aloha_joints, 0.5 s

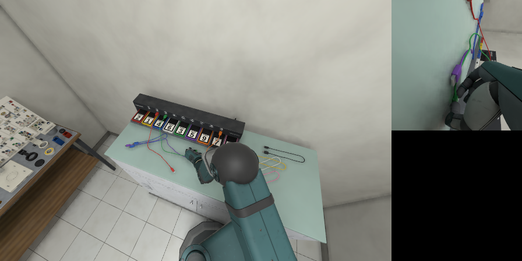R joints -81 56 114 -51 -61, 173 579 2, 61 47 -64, -58 81 4, 2, tips 17 35 106, 18 61 108, 6 43 74. Torso joints 863. Base. Head 60 55. Camera -25 235 784, 29 50 -82, 87 -50 0
[-1.415, 0.976, 1.990, -0.886, -1.066, 0.02, 0.017, 0.035, 0.106, 0.018, 0.061, 0.108, 0.006, 0.043, 0.074, 0.863, 0.000, 0.000, 0.000, 1.049, 0.960]

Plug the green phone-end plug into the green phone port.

[-1.415, 0.942, 1.994, -0.822, -1.085, 0.00, 0.020, 0.055, 0.094, 0.022, 0.042, 0.096, 0.006, 0.043, 0.069, 0.863, 0.000, 0.000, -0.001, 1.049, 0.960]
